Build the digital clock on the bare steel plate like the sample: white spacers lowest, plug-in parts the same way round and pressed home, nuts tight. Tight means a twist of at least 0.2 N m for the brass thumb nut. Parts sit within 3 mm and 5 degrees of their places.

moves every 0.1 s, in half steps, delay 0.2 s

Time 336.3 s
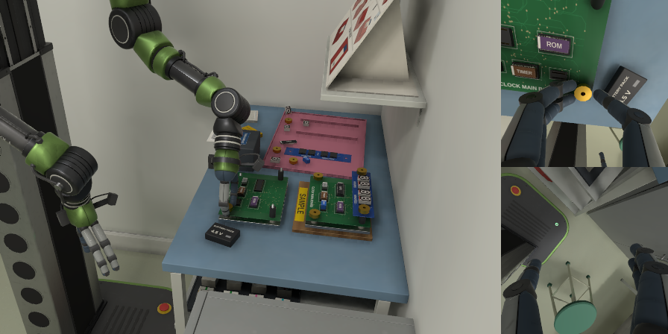C531 R415682453523596483560472425126t500425646i512574647m488574647e349565459 L487666482500600500489500401025t500522645i512480646m488479647e427578551

Lt500499500i500501500m500502500
Lt500495500i500505500m500505500
L499500501500504500500m500505500
L499498501500516500500t500495500i500505500m500505500
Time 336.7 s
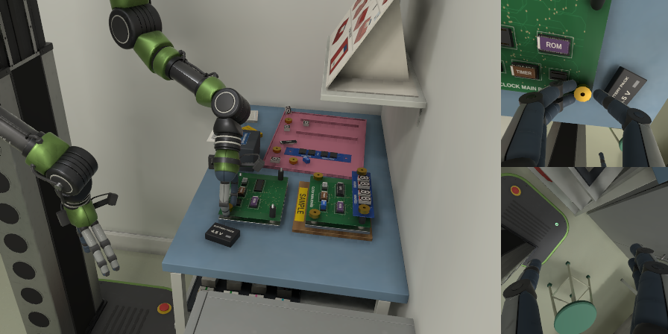C531 R415682453523596483560472425126t500425646i512574647m488574647e349565459 L487666482500600500490500401022t500520645i512481646m488481647e427578551

L499498501500534500500t500499499i500501499m500502499
L499500501500568500500t500495498i500504498m500504498
L499500501501606501500t500491496i500507497m500506497
L499498501500634500500t500489496i500509497m500506498
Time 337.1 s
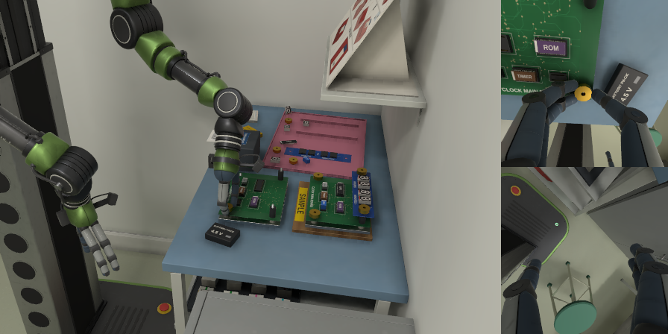C531 R415682453523596483560472425126t500425646i512574647m488574647e349565459 L486666483500600500472500404018t500518645i512482646m488484646e429577549

L499498501500646500500
L499498501500648500500t500491497
L499498501501650501500m500506498
L500496503501650501500i500507498
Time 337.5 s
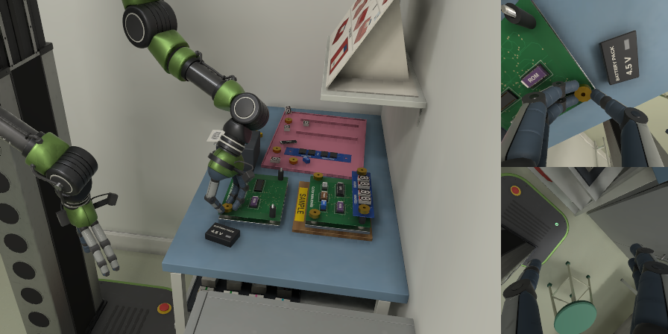C531 R415682453523596483560472425126t500425646i512574647m488574647e349565459 L486666483501600500412501453015t500517645i512484646m488485646e441573540

L500496503501650501500
L500498503501650501500
L500498503503650500500
L500498503503652500500
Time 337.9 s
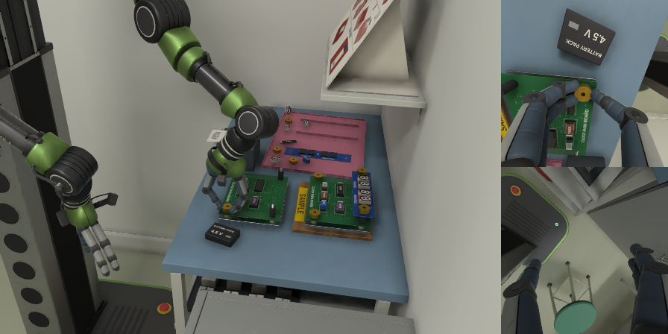C531 R415682453523596483560472425126t500425646i512574647m488574647e349565459 L486666483500600499407501537015t500517645i512484646m488485646e448567528

L501496501501652499500
L501498501501652499500
L501498501500650497500
L500498500500650497500
